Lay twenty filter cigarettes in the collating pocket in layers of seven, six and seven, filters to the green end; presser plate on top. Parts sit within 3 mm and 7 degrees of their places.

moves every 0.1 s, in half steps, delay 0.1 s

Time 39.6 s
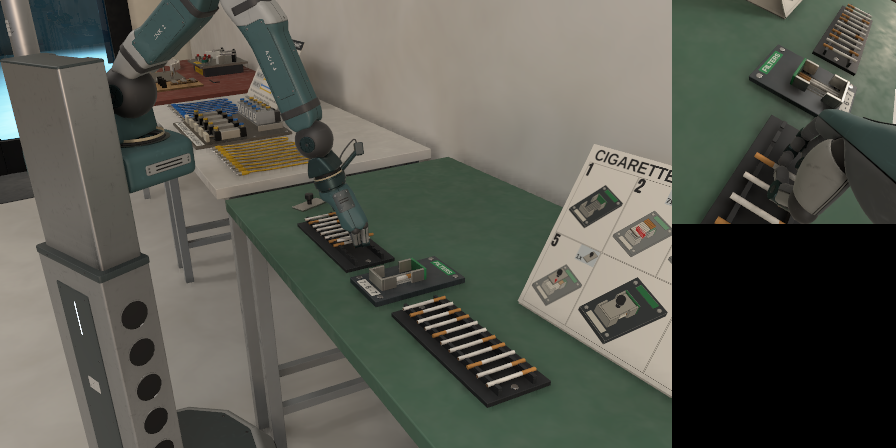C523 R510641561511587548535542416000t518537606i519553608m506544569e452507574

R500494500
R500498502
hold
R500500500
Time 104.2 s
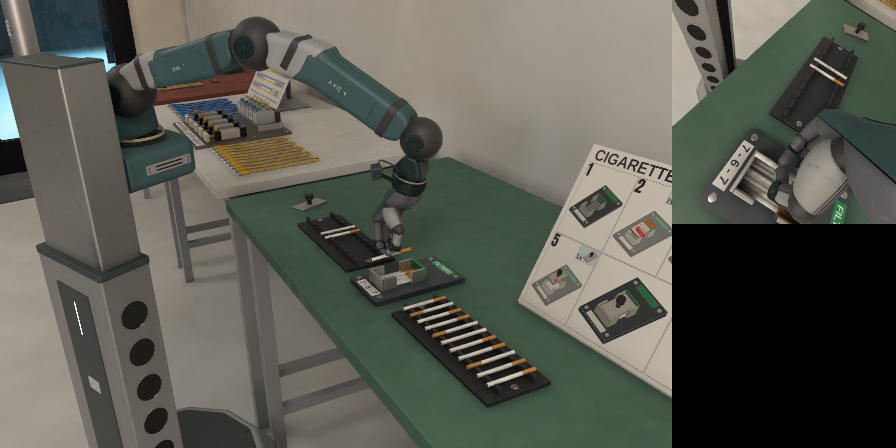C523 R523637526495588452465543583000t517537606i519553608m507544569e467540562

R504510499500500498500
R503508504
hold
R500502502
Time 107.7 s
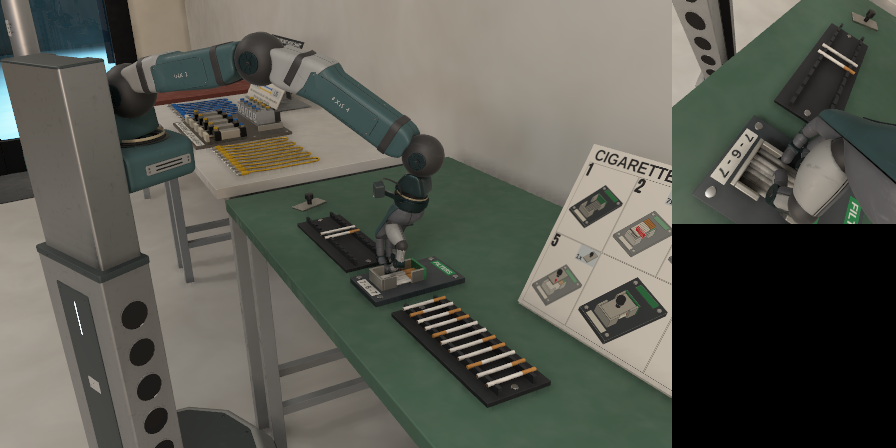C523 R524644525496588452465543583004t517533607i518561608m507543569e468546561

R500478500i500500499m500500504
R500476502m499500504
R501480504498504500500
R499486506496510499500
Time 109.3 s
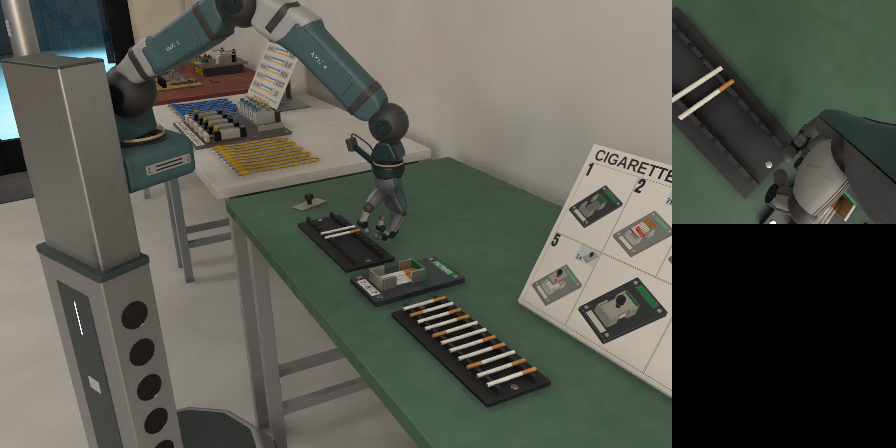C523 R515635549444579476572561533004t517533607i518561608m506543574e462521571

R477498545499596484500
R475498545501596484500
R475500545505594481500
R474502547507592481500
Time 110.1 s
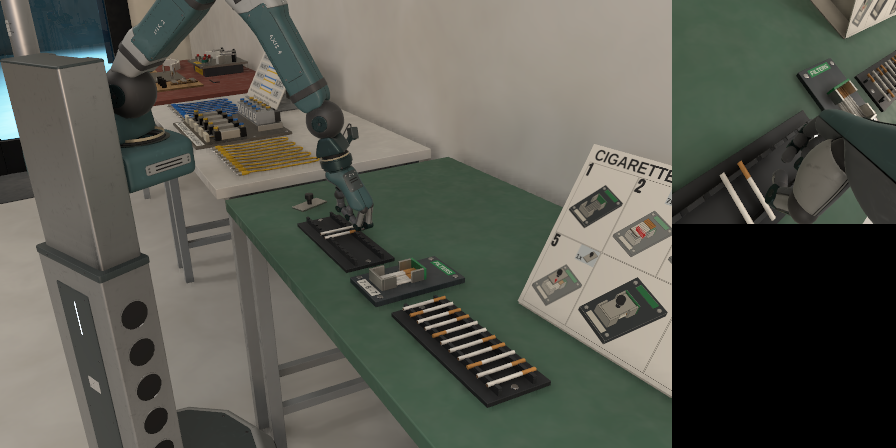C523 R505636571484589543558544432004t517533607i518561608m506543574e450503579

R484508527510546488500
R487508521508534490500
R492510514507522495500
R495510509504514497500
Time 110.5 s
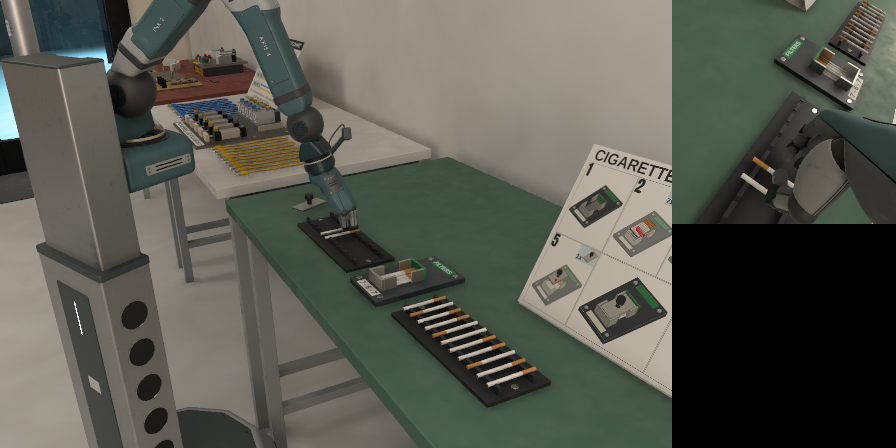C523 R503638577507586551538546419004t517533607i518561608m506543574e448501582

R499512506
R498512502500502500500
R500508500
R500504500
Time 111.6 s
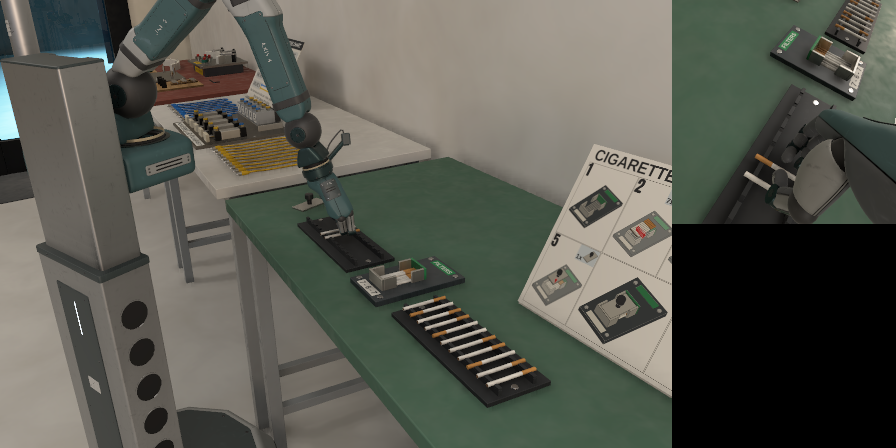C523 R503641578510585552535546418004t517533607i518561608m506543574e450503582

R500524500
R500518500
R500512500
R500506500
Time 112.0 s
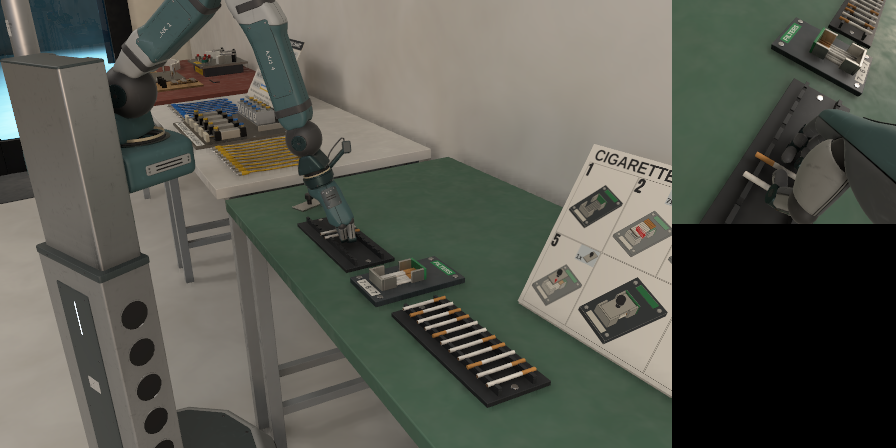C523 R503646578509585552535547418004t517533607i518561608m506543574e454506581

hold
hold
Rt500504500i500496501
R500502502
Rt500504500i500496501
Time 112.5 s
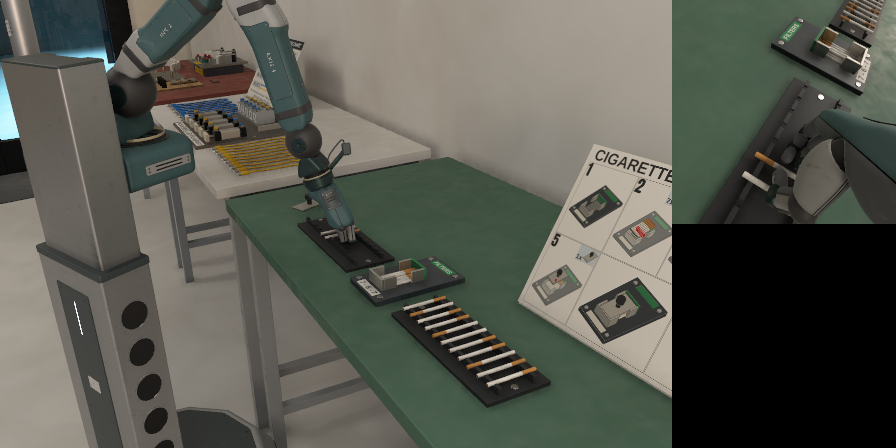C523 R503646578510585552535546418002t517534607i518560607m506543574e454507581

Ri501495500
Rt500502500i501495500
Ri501495499
R500500500t500498499i500499499
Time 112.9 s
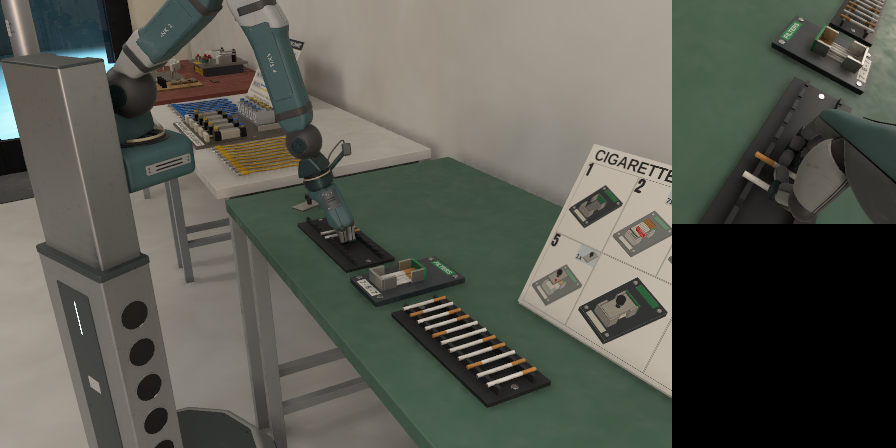C523 R503646578510585552535546418000t518538607i519554609m506543574e454507581

Rt500499498i500498498m500500499
Rm500500497
R500494500t500502500i500496499
R500488500t500502500m500500497
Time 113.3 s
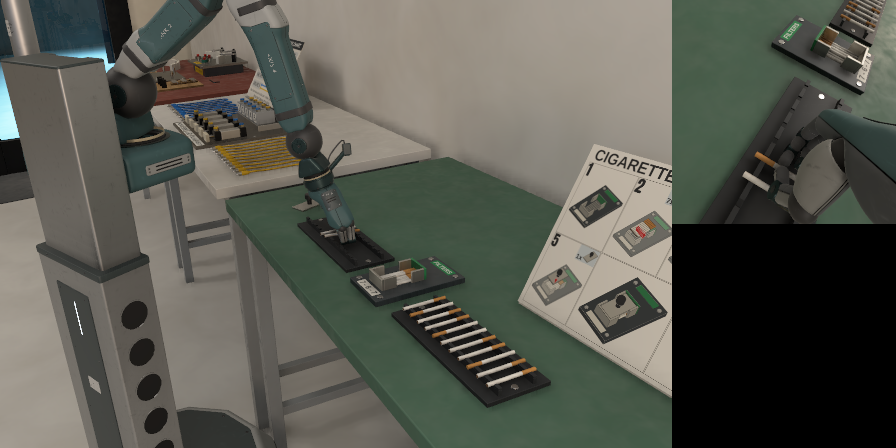C523 R503646578510585552535546418000t518537605i519553608m506543573e454507581

R500480500i500498499m500500497
R500476500
R500478500
R500480500
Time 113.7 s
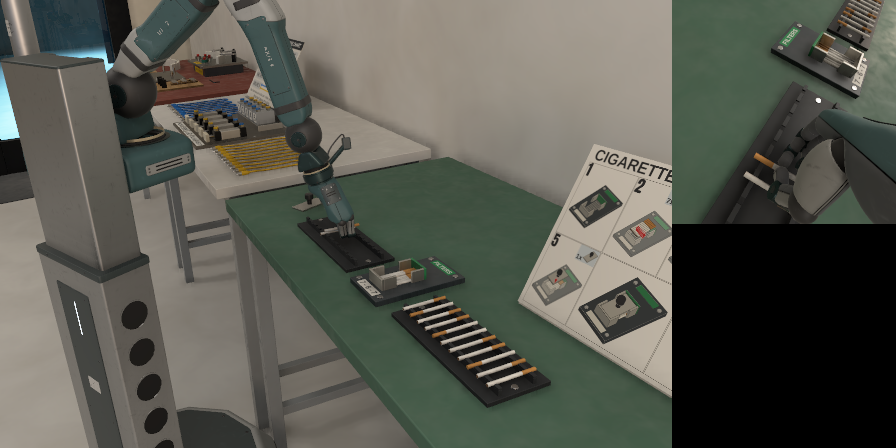C523 R503643578510585552535546418000t517536606i519553608m506543569e452504581

R498486500
R500492500
hold
hold
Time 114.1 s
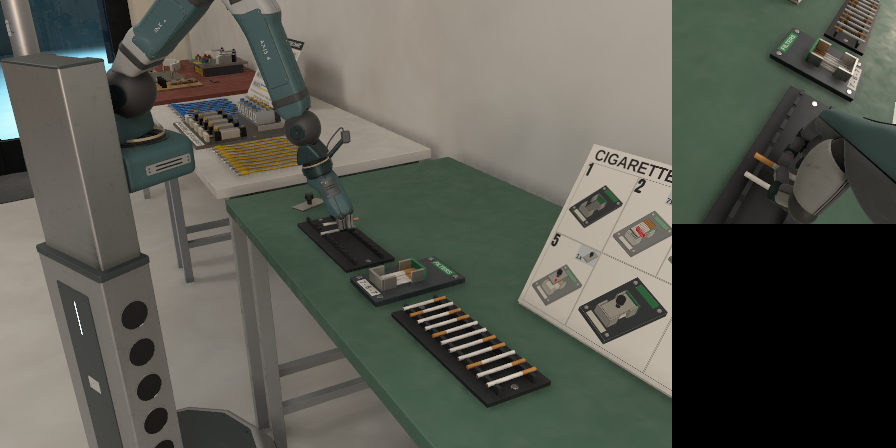C523 R503639578510585552535546418000t517536606i519553608m506543569e449502582

hold
R506494487
R515488469498502500500
R528486440498502500500
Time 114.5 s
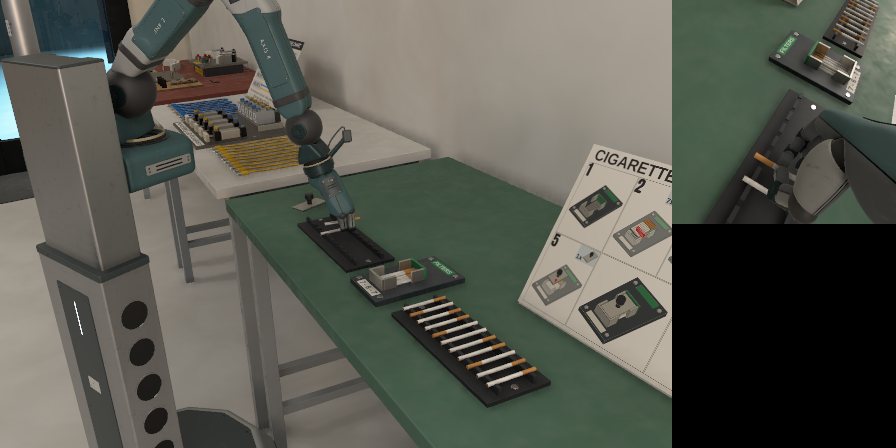C523 R504639576510585552534546418000t517536606i519553608m506543569e449502581

R542488413496504501500
R550492394496504501500
R554494383494502503500
R554496381494500503500
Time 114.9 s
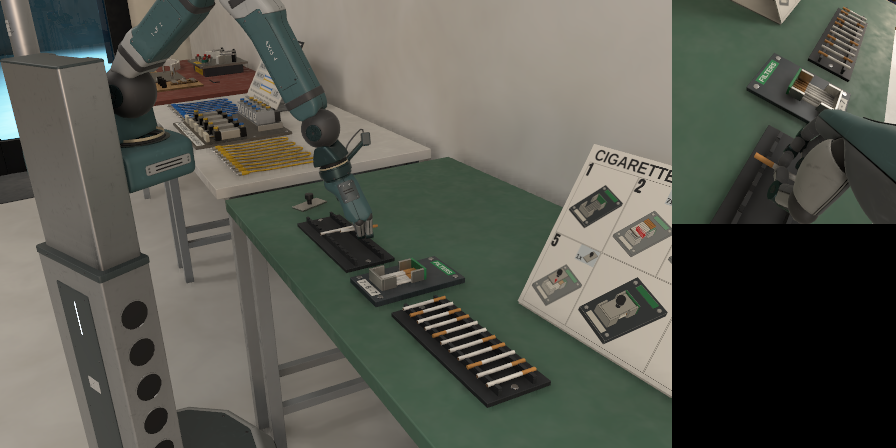C523 R513636556510586549532544416000t517536606i519553608m506543569e450505574

R554498379494500501500
R549500386494498501500
R543504401
R532508427496498501500
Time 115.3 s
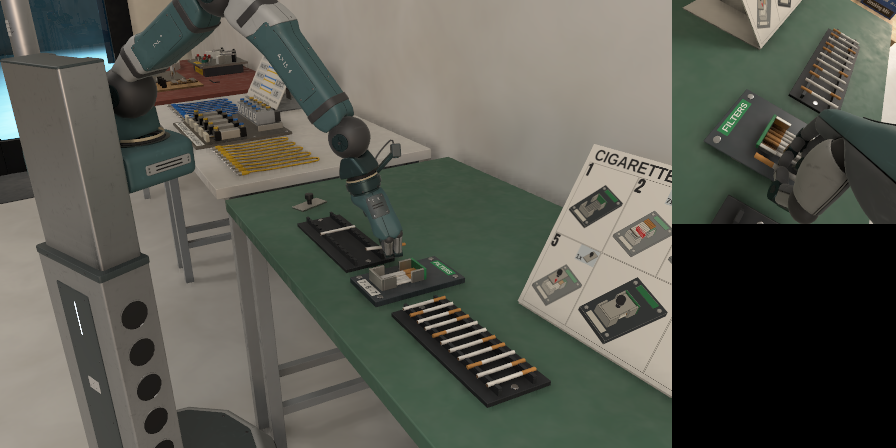C523 R525636531507588546532542415000t517537606i519553608m506543569e453515563

R519510456
R508510478
R501512494
R500508500
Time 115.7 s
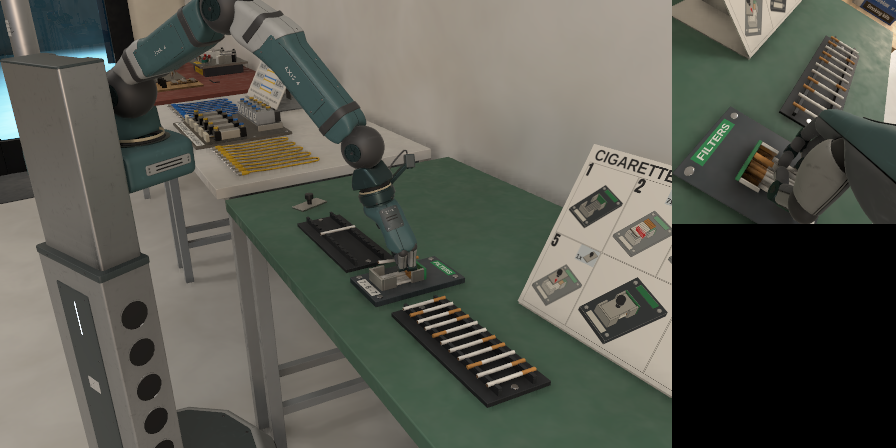C523 R529638523507589545532541415000t517537606i519553608m506543569e456522558

R498506500
hold
hold
hold
R500506502
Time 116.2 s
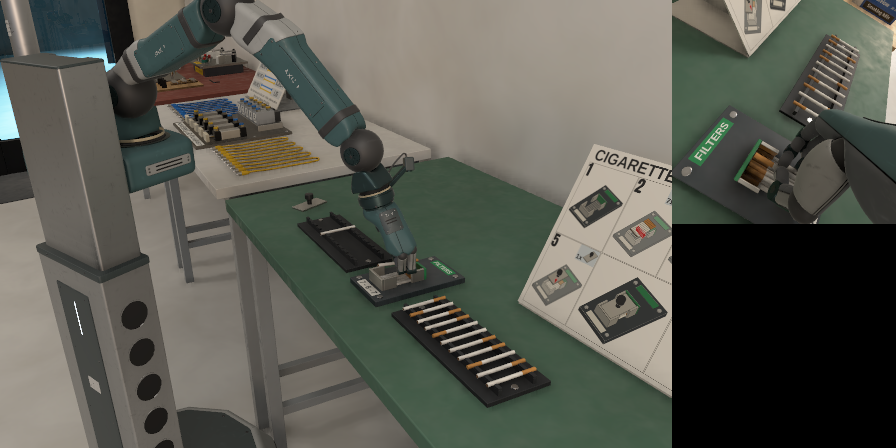C523 R528640523507589545532541415000t517537606i519553608m506543569e456523557

R500514502
R500520500
R500522500
R500518500
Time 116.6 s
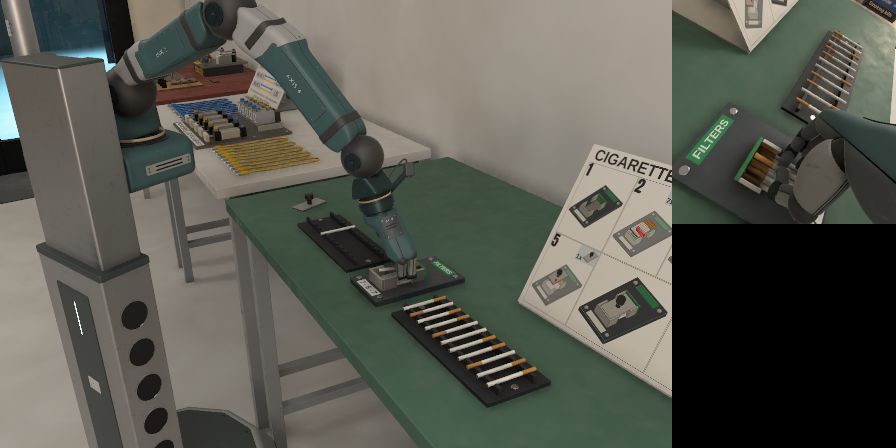C523 R529643523507589545532541415000t517537606i519553608m506543569e457524557

R500512500
R500506500
Ri500499499
Rt500501500i500499500
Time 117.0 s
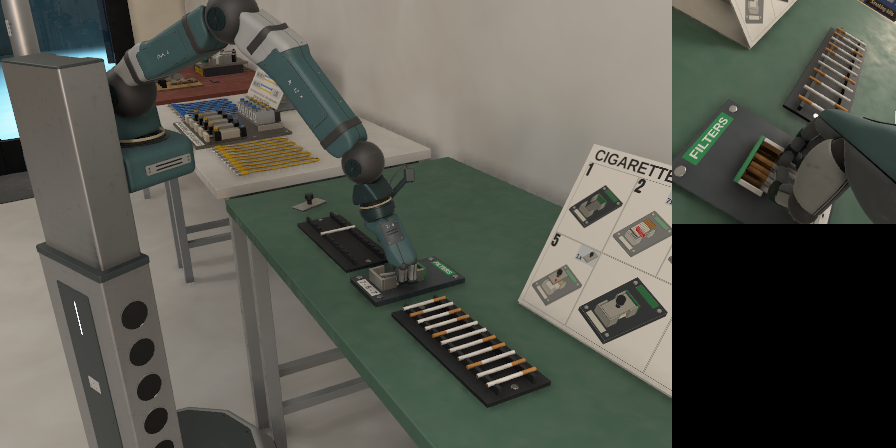C523 R529645523507589545532541415000t517537606i519553608m506543568e458526557

R498502502500500500500t500499500i500501500
Rt500496501i500503500
Rt500494501i499506500
Rt500497500i499505500
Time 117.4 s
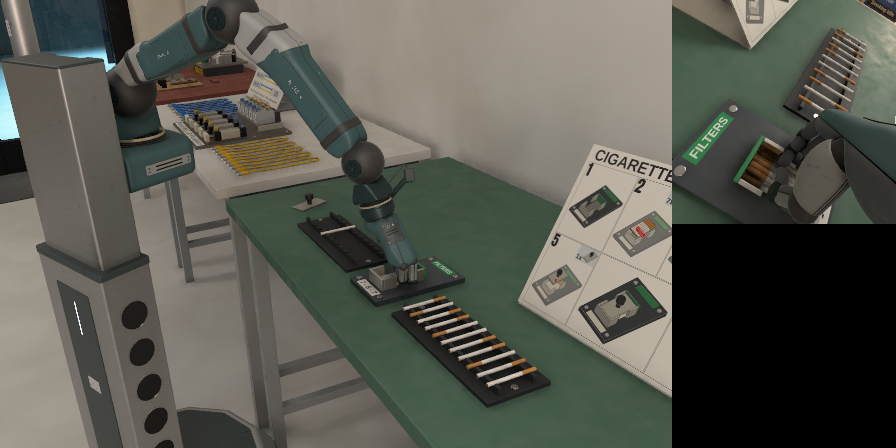C523 R529645523507589545533541415000t517535607i519555608m506543568e458526556

Rt500500499
hold
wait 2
R498498502
R498492502
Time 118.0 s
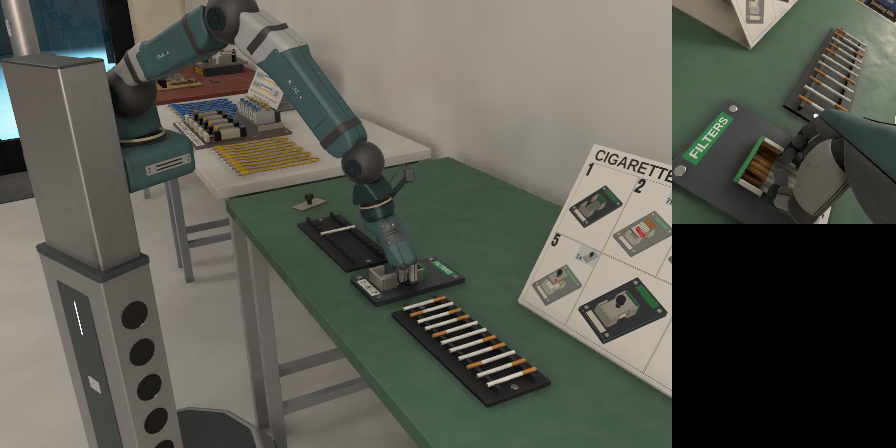C523 R529645523507589545533541415002t517533606i518559608m506543568e458526557

R498488502m500500501
R500484502i500502500m500500501
R500480500m500500502
R500476502m500500502
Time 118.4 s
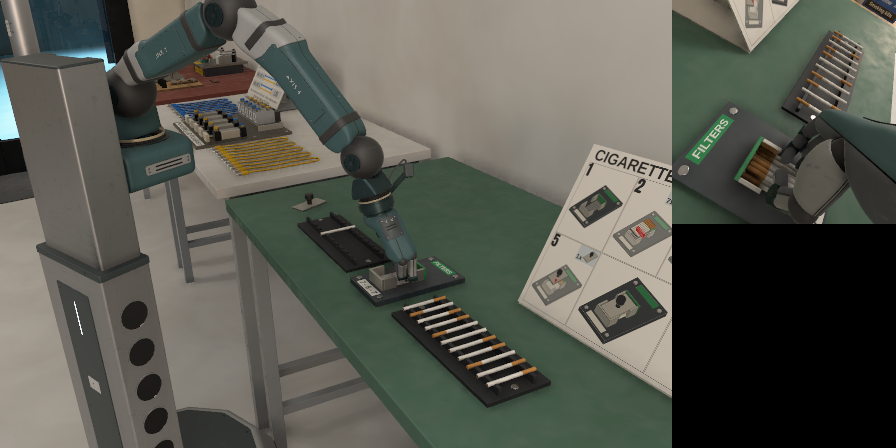C523 R528642523507589545532541415003t517533606i518560608m506543569e457525557

R497476507m500500502
R493478516500498500500m500500502
R487480531500494502500m500500502
R482480548501492504500m500500502
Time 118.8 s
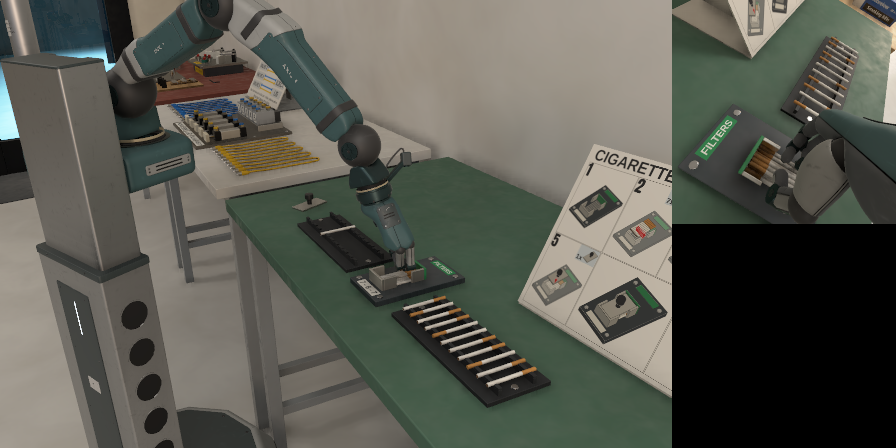C523 R527637525506589545533541415003t517533606i518561608m506543572e455520559

R475480565503490504500m500500502
R468480581503488506500m500501502
R460480596503484508500
R456480607503482508500
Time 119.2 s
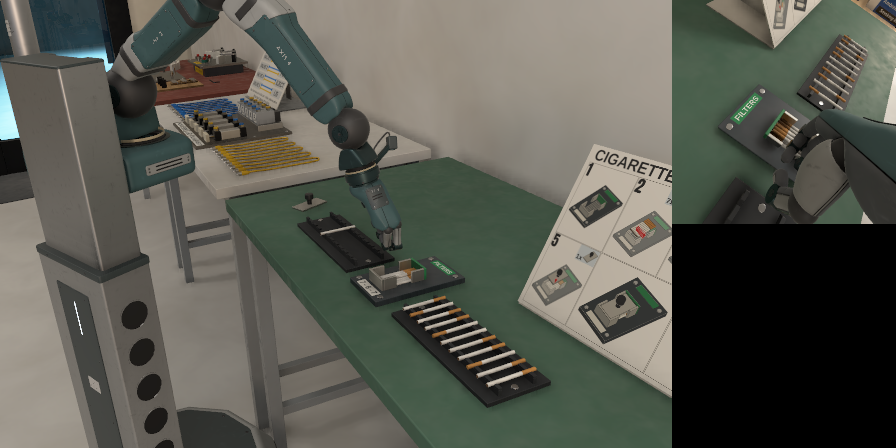C523 R521633541500588547539543419004t517533606i518561608m506543574e452512565

R457482611503480508500
R455482614503478508500
R455484616501476508500
R456486618501474508500
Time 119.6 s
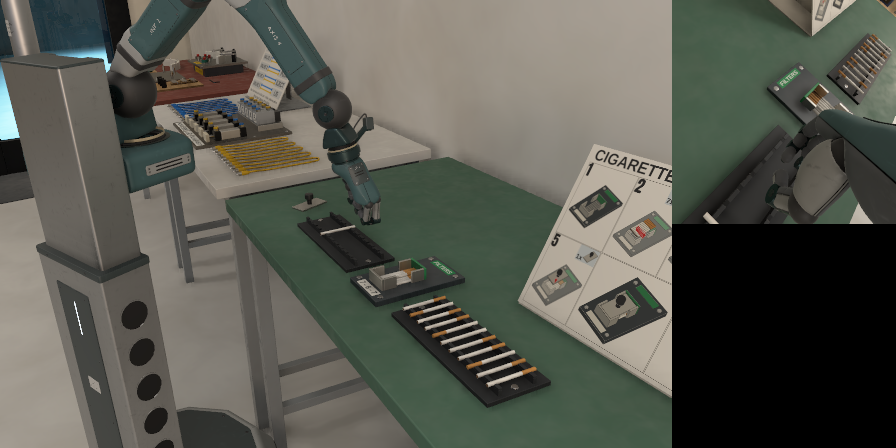C523 R510629565488587547549546426004t517533606i518561608m506544574e448502576

R456488618502472510500
R456490618502472510500
R456492618501470508500
R457492615501470508500
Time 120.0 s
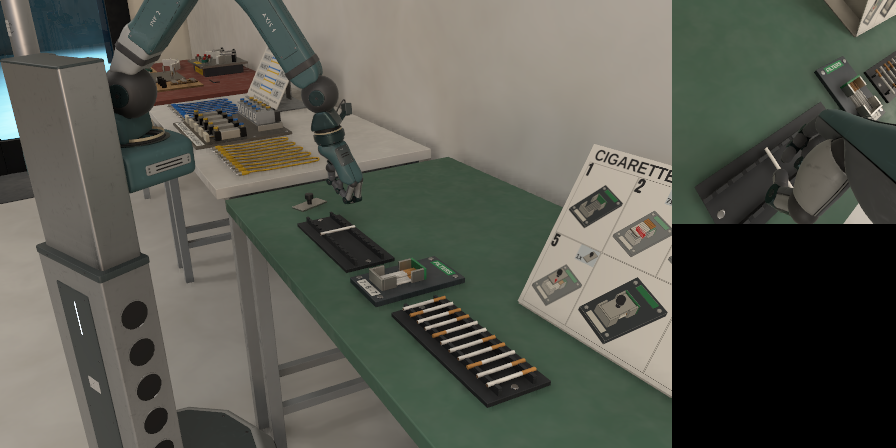C523 R500626589474586544560550438004t517533606i518561608m506544574e443496588

R462494606499470508500
R466498593499472506500
R471504576499478506500
R478508561499484504500
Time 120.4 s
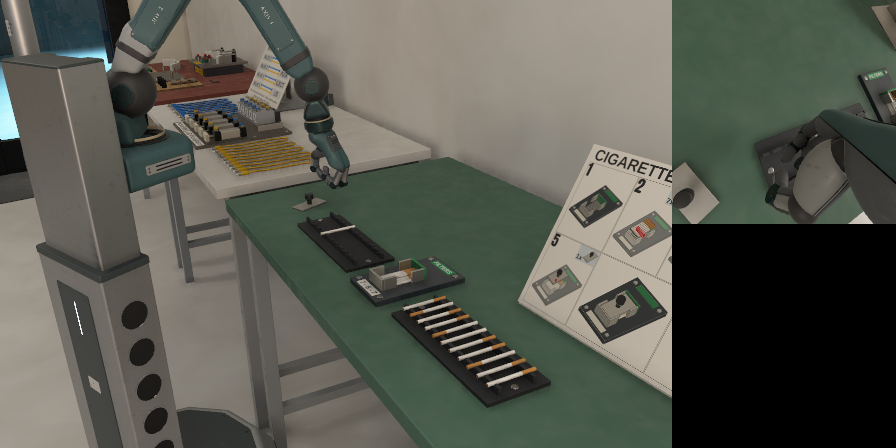C523 R491625610461584537570553452004t517533606i518561608m506544574e440493598

R485510543500488502500
R490512526500492502500
R496508513
hold
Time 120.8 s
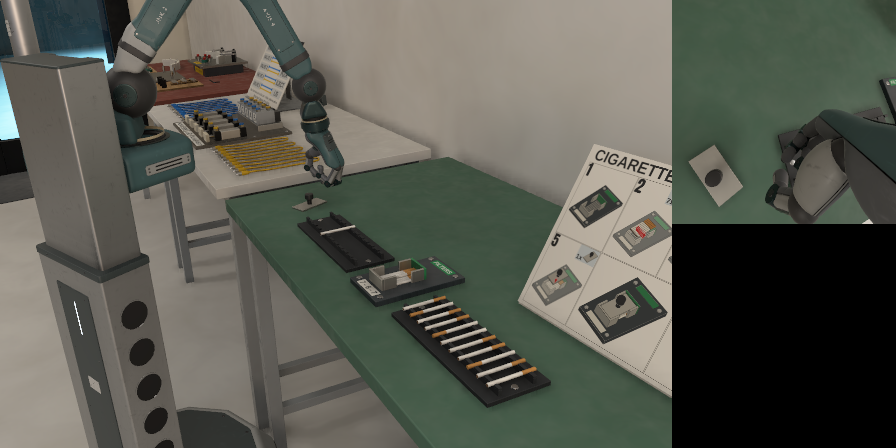C523 R488628618456584533572555458004t517533606i518561608m506544574e441494603

hold
hold
B500500498
B500500494
B499500487
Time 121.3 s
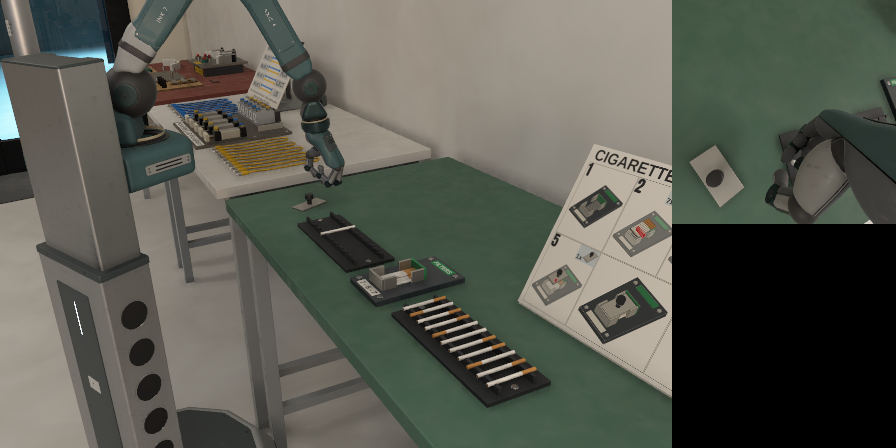C523 R488628618457584533572555458004t517533606i518561608m506544574e441494603

B498500479
R500500498 B498500471
B498500465
B497500459
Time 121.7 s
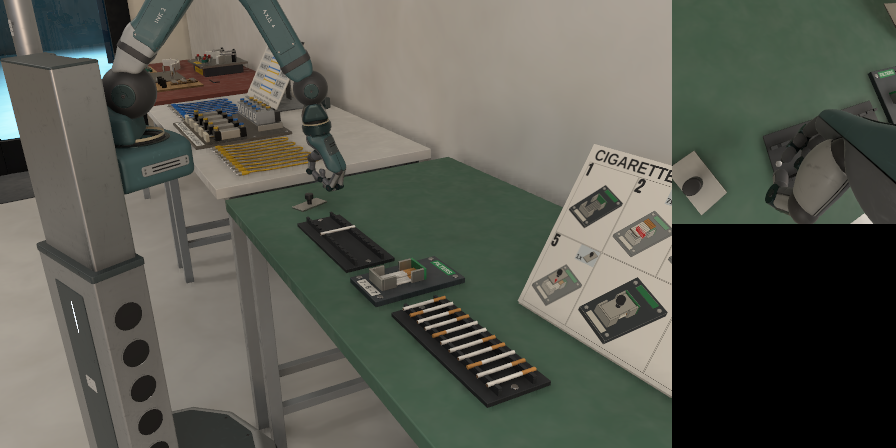C523 R489628610459584536569554453004t517533606i518561608m506544574e441494599

B496500453
R500500498 B496500447
B496500442
B495500437
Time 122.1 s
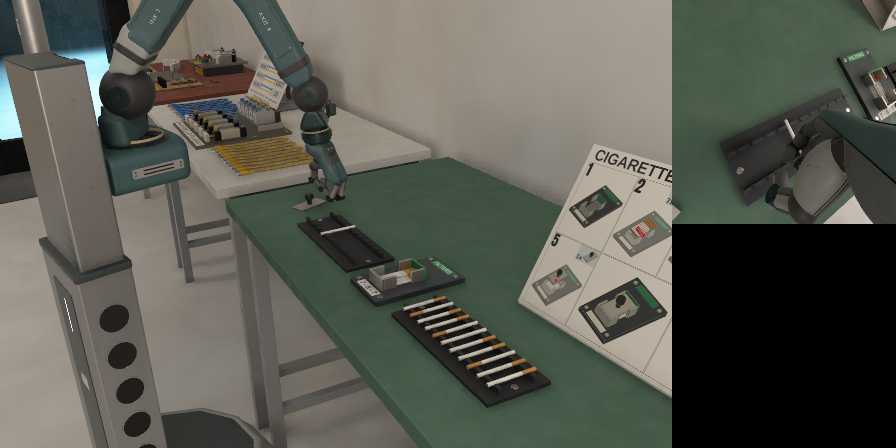C523 R491628592465584542561555443004t517533606i518561608m506544574e442494590

B495500433
B495500429
B494500425
B494500421
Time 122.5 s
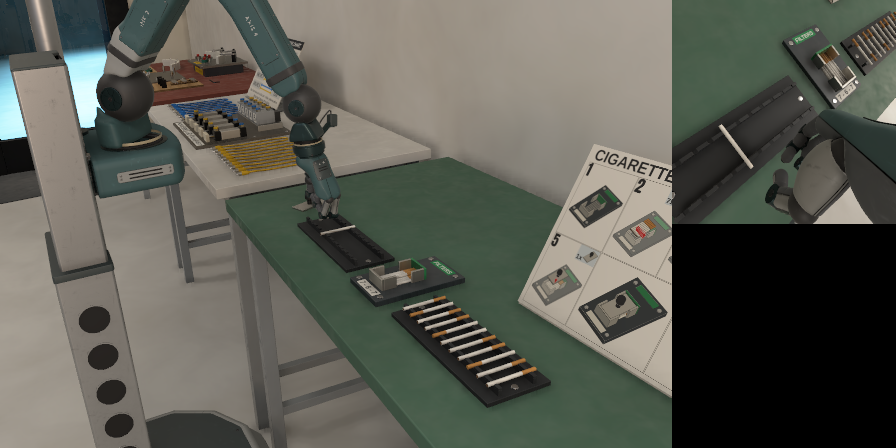C523 R488628568474584549548555431004t517533606i518561608m506544574e440494576

R500498498 B494500419
B494500418
B494501417
R498500500 B494501416
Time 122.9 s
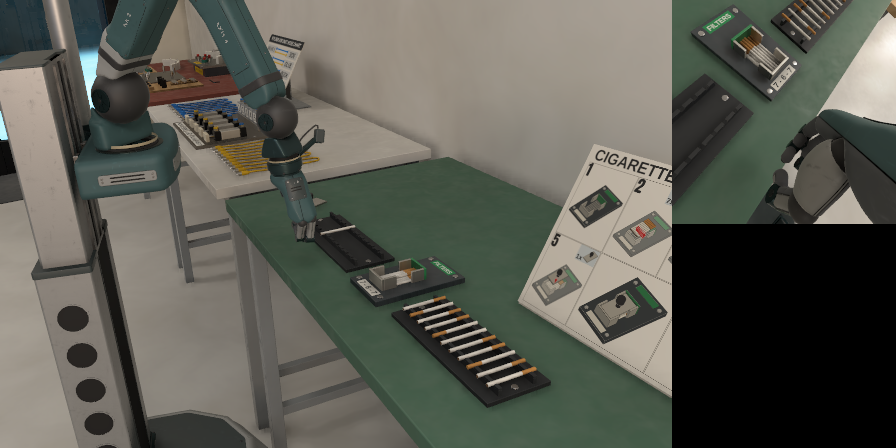C523 R479628541487584553530555422004t517533606i518561608m506544574e434494561

B494501417
B494501418
B494501419
B494500421
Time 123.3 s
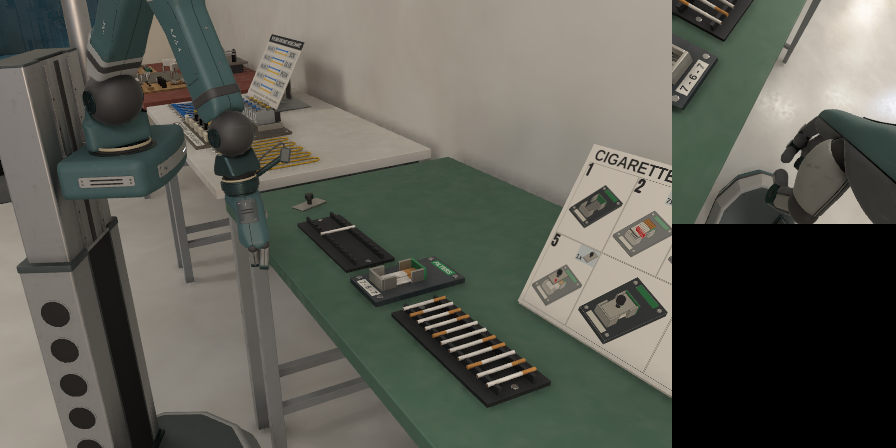C523 R462628516501584555509555417004t517533606i518561608m506544574e424494547

B494500424
B494500426
R500500500 B495500430
B495500435
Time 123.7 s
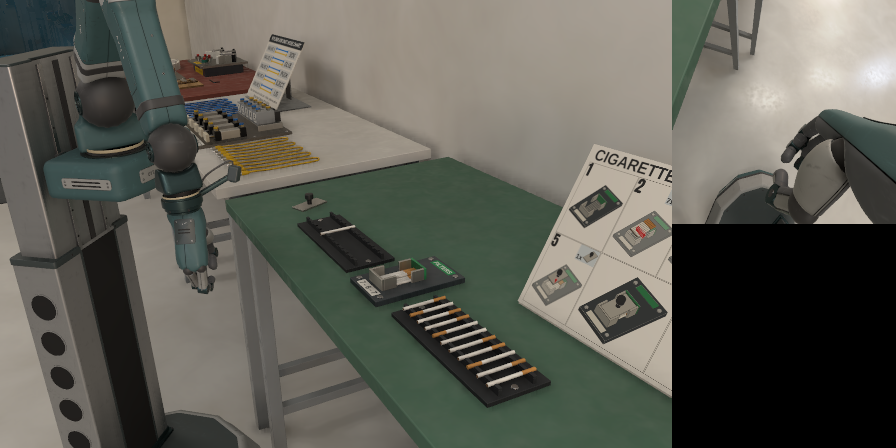C523 R442628498514584553490555417004t517533606i518561608m506544574e412494537

B495500440
B496500445
B497500450
R502500500 B497500456
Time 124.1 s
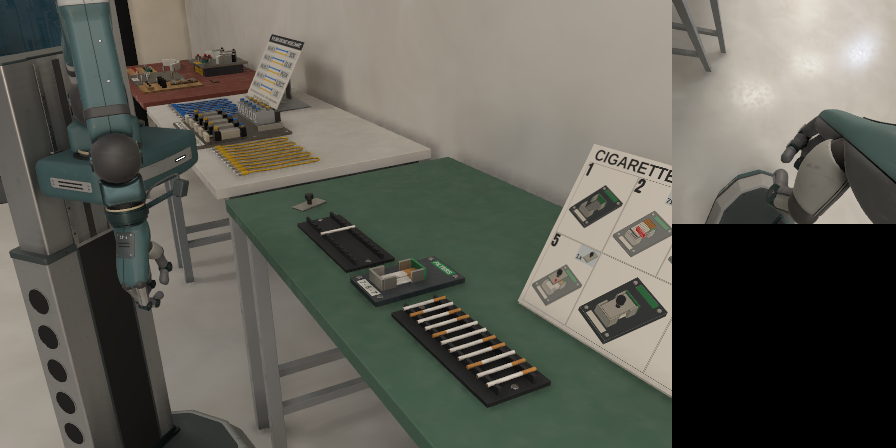C523 R424628487523584550475555420004t517533606i518561608m506544574e401494531

B497500463
B497500469
R500500502 B498500476
B499500483
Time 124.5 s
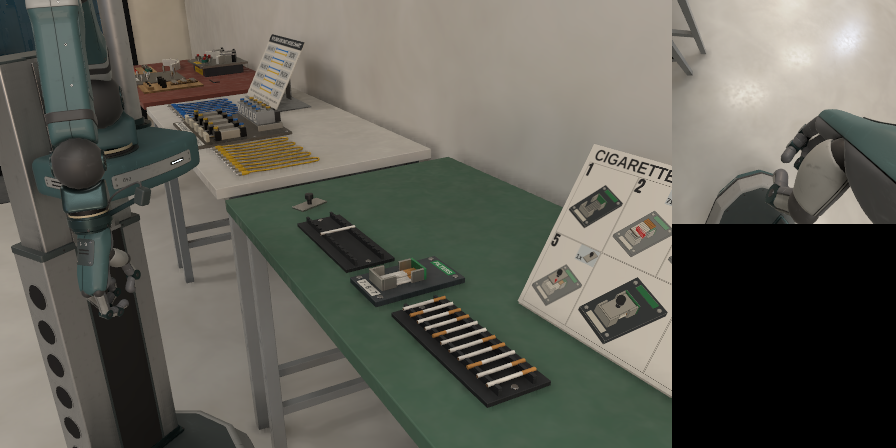C523 R413628483528584547466555423004t517533606i518561608m506544574e393494528

R502500500 B499500490
hold
hold
hold
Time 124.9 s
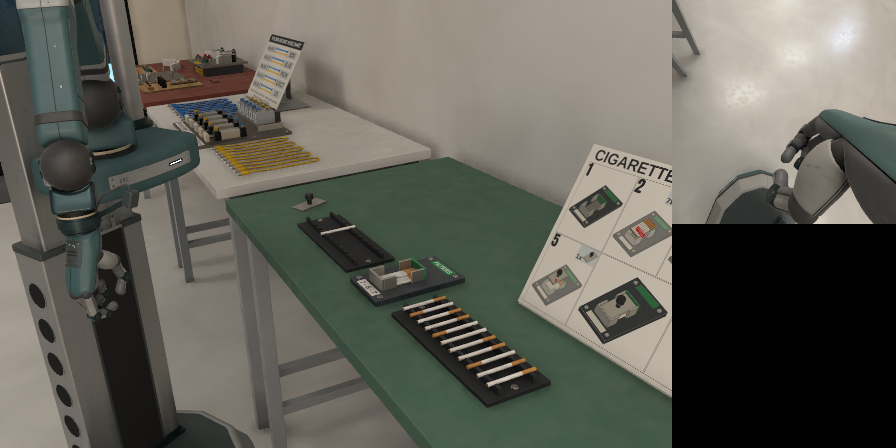C523 R410628482529584546464555424004t517533606i518561608m506544574e391494527

B500500500
B505500499
B517500496
B532500493
B545500491
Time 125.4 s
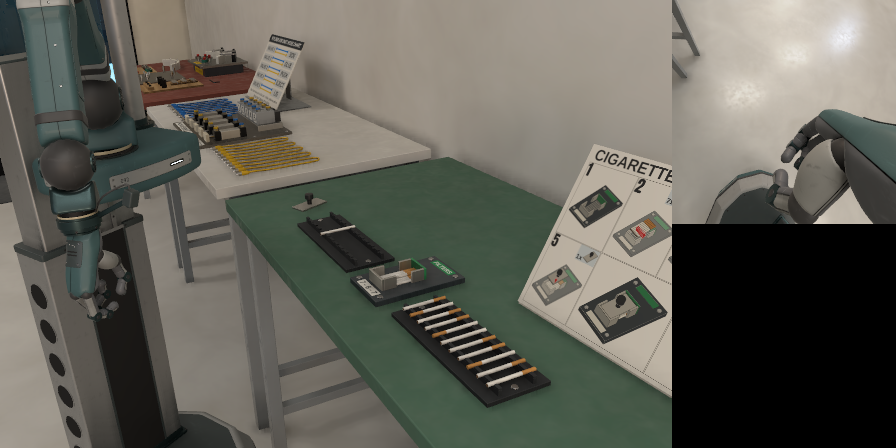C523 R411627480530584546464554424004t517533606i518561608m506544574e393494525

B553500489
B556499487
B556499487
B551500490
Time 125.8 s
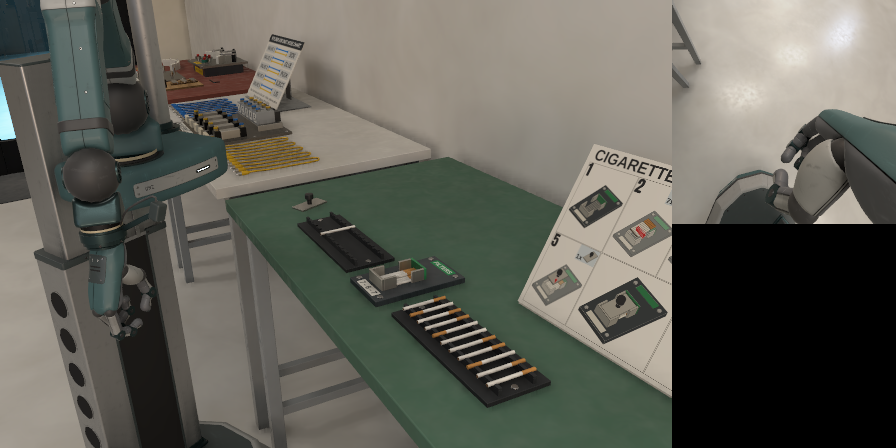C523 R425628465531584545461554426004t517533606i518561608m506544574e408494511

B540500492
B527500493
B512500496
hold
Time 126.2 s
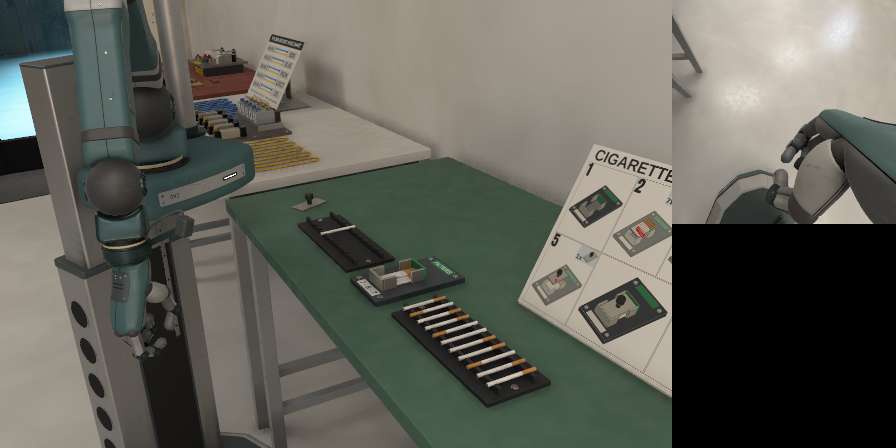C523 R437628452532584544459555427004t517533606i518561608m506544574e421494499

hold
hold
hold
hold
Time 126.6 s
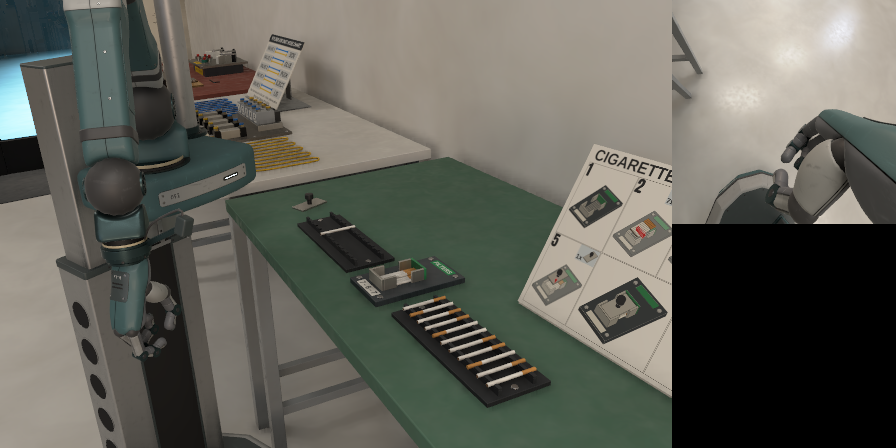C523 R437628452533584544459555427004t517533606i518561608m506544574e421494499

hold
hold
hold
R508498499500498500500
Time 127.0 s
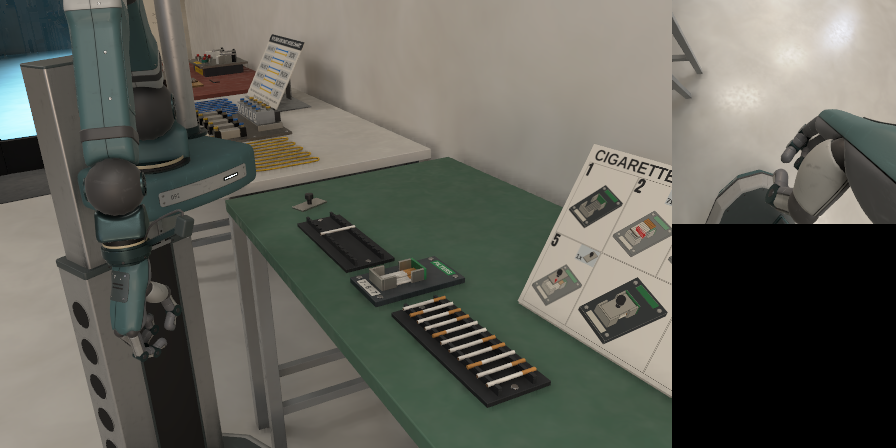C523 R437628452533584544459555427004t517533606i518561608m506544574e421494499

R516496499498496500500
R530498499496492499500
R544500496496486499500
R562502495496482499500
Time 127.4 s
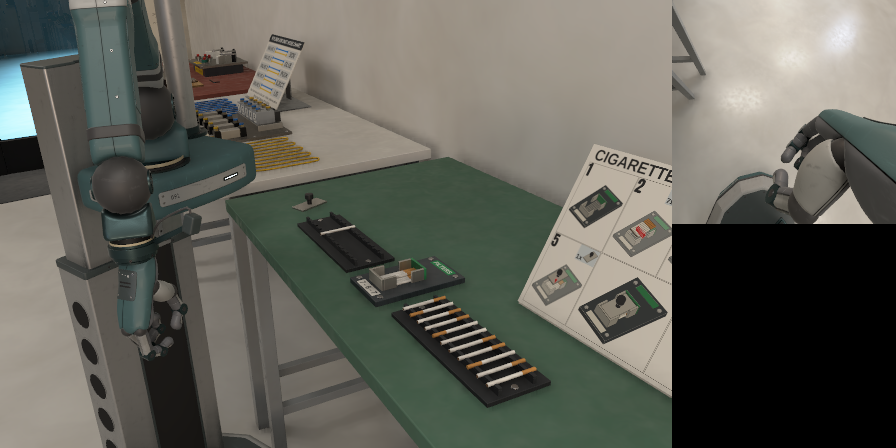C523 R440627452531584544462554425004t517533606i518561608m506544574e423494499

R578504494494478499500
R596504493491476497500
R608506493489474496500
R618508491489472496500
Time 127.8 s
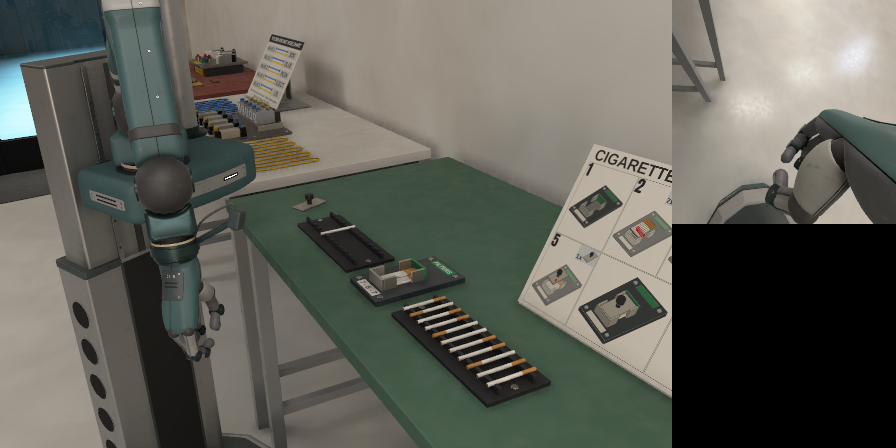C523 R456628450525586545475550417004t517533606i518561608m506544574e431496499

R625510492489472496500
R628510491489472494500
R628510491489474494500
R629510493488476492500
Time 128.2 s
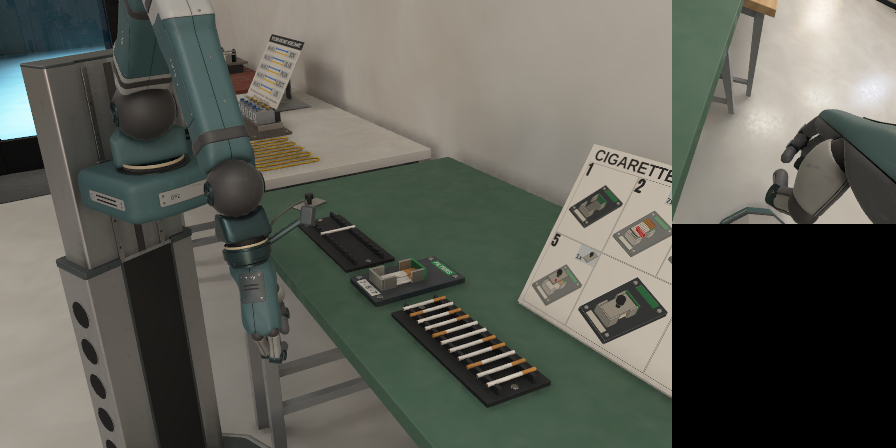C523 R482630448518589543496544410004t517533606i518561608m506544574e443501497

R629510493488478492500
R628510491488480492500
R627512492488480492500
R627512492490482492500
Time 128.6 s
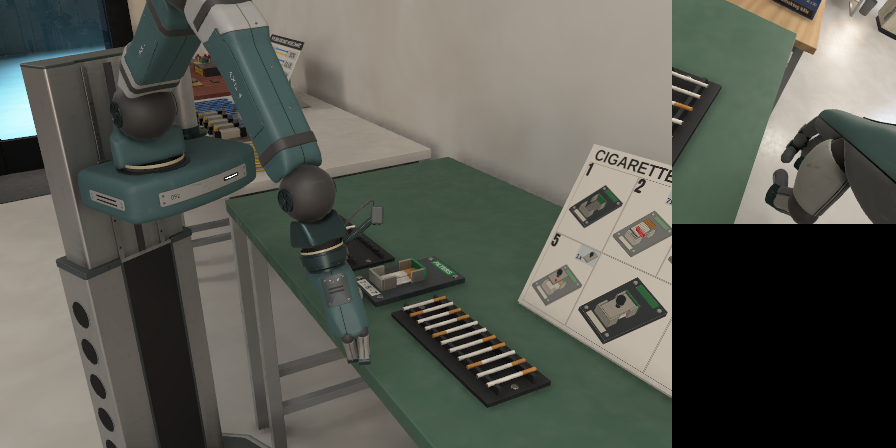C523 R510633446515591539514537408004t517533606i518561608m506544574e456509497

R627514492490484490500
R619514493490486490500
R613512494490486490500
R598512493492488491500
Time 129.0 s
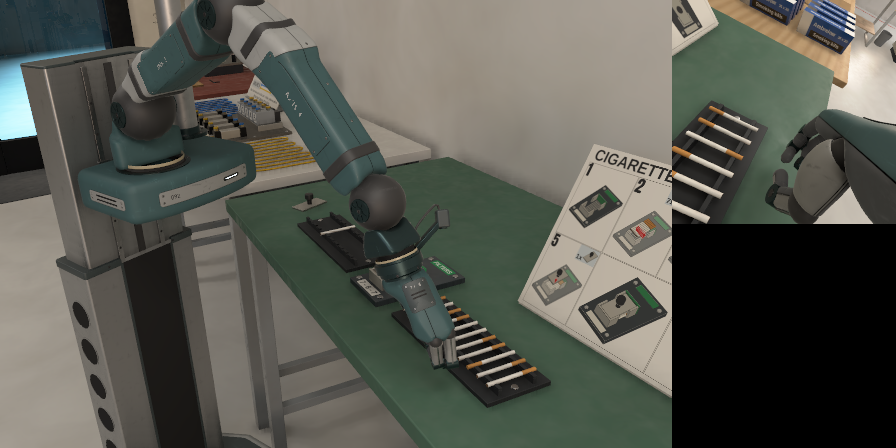C523 R536636444516593534528529409004t517533606i518561608m506544574e468521497

R582512494495492493500
R566510494495494493500
R552508495495496495500
R534508498497496496500
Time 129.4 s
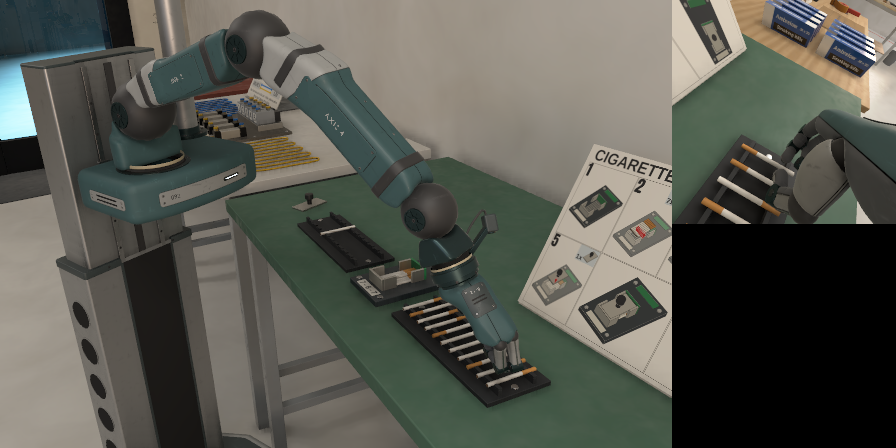C523 R555638442518593531536524410004t517533606i518561608m506544574e475533497

R520508498
R510508498
R502510500500500498500
R500508500
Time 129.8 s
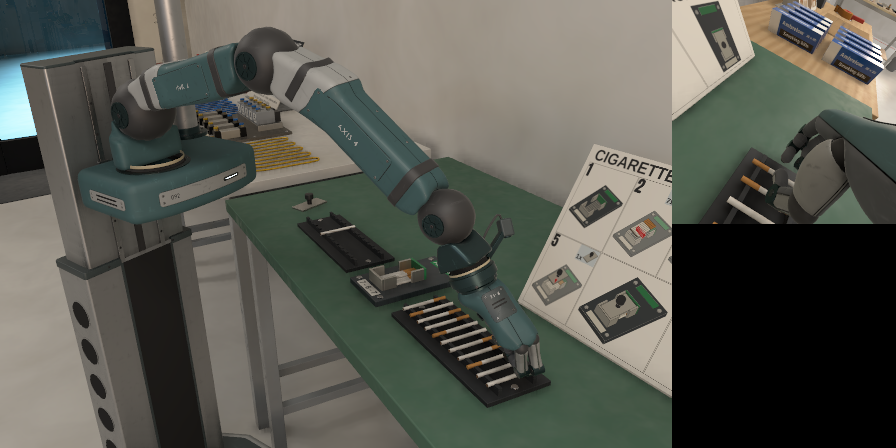C523 R561640442518593531538522410004t517533606i518561608m506544574e478539497

hold
R500502498
hold
hold
